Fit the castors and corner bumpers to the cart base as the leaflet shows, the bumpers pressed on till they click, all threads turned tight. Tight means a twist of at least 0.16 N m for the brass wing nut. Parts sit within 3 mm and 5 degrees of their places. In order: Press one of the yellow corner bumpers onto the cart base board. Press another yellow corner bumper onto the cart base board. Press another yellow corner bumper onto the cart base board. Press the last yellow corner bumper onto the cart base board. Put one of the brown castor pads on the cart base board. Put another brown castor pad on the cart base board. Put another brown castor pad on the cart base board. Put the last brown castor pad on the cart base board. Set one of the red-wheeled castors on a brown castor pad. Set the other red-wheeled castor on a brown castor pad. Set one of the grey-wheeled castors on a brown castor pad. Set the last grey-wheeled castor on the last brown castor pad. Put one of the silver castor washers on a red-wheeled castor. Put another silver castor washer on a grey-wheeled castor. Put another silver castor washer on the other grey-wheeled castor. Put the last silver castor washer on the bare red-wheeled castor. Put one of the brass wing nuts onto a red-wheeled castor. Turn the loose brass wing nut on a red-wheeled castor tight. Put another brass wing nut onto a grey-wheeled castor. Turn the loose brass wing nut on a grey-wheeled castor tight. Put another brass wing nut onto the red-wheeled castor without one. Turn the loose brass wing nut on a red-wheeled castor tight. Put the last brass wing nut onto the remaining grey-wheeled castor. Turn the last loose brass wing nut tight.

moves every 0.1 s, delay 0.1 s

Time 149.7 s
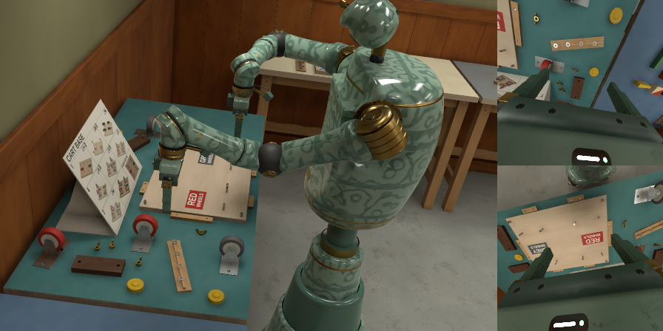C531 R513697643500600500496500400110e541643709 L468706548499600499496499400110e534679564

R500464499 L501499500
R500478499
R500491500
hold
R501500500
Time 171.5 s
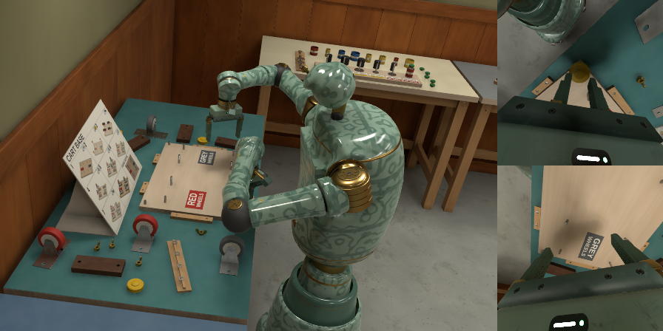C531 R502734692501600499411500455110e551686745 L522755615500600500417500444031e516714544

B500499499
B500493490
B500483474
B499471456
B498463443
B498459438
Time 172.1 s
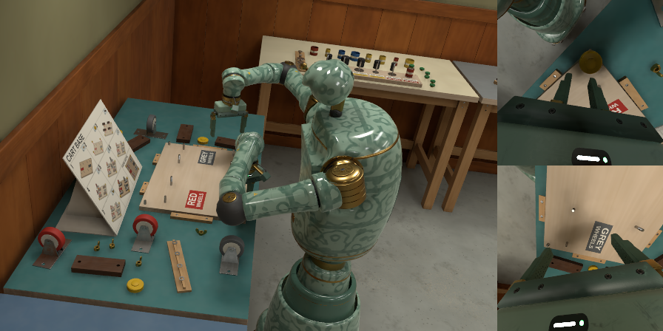C531 R509734709501600500407500463110e566686761 L522755631500600501412500452031e508714566

B499460440
B499466448
B499475461
B499487480
hold
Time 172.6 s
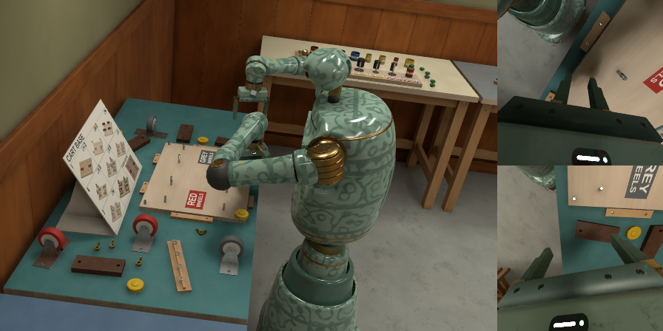C531 R528734742500600499402500480110e589686780 L527755663500600500405500469031e502714596

hold
hold
hold
hold
hold
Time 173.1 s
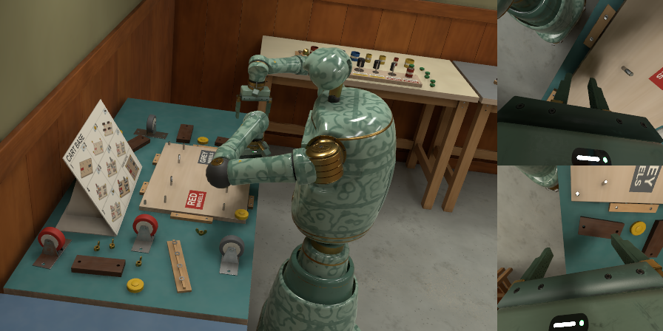C531 R529734743500600499402500481110e591686781 L527755664500600500405500469031e502714598

hold
hold
L498490496
L494482489
L485483475
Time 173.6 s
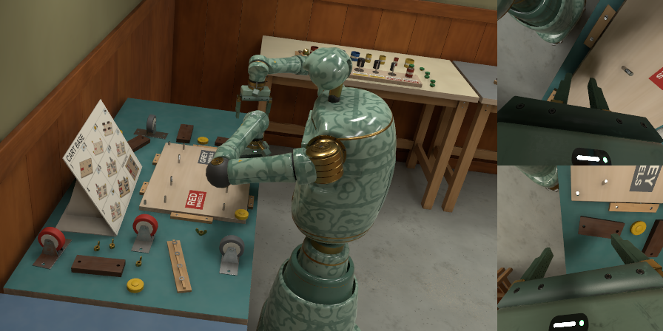C531 R529734743500600499402500481110e591686781 L526753663500600500405500469031e500710596

L477489461e494494457
L471496451e499502444
L468502447e505506439
L467504446e510507438
L467505445e515506439
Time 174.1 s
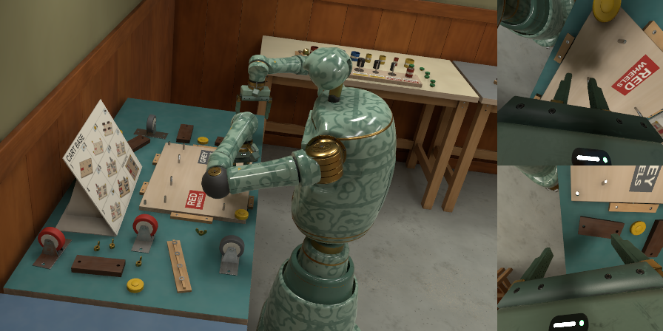C531 R529734743500600499402500481110e591686781 L515749643500600501405501469031e500710573

L467505445e520505442
L466504444e524504446
L467504445499500501500e526502452
L467505445e527500457
L466505444e528499461
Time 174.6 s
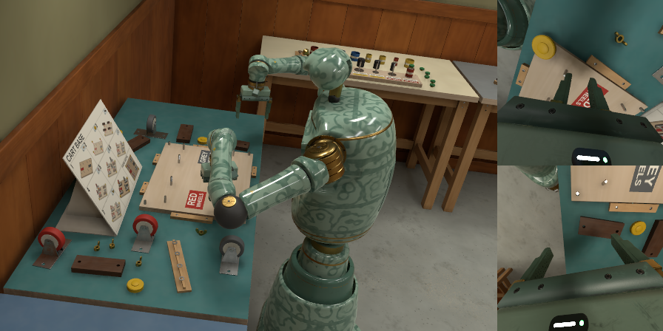C531 R529734743500600499402500481110e591686781 L498751614500600501405501470031e512713544

L466505444e526498467
L466504444e524497473
L467504445
L467504445
L467505445
